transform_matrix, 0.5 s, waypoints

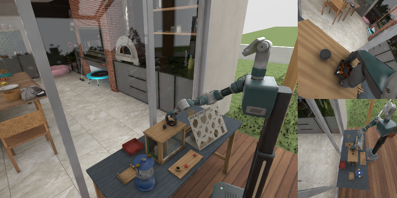R 592 68 1010, 0 -2 -100, 95 -32 0, 70, tips 15 4 124, 24 89 125, 6 89 125, -10 41 65, -21 39 59. Base. Camera 178 1203 1803, 43 -79 -43, -89 -46 -5
matrix: 0.324 0.946 -0.002 0.592 0.946 -0.324 -0.017 0.068 -0.017 0.004 -1.000 1.010; gripper: 0.070; thumb: 0.015 0.004 0.124; index: 0.024 0.089 0.125; middle: 0.006 0.089 0.125; ring: -0.010 0.041 0.065; little: -0.021 0.039 0.059
base: 0.000 0.000 0.000

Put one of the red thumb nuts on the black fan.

matrix: 0.324 0.946 -0.001 0.593 0.946 -0.324 -0.009 0.068 -0.009 0.002 -1.000 1.042; ring: -0.010 0.040 0.066
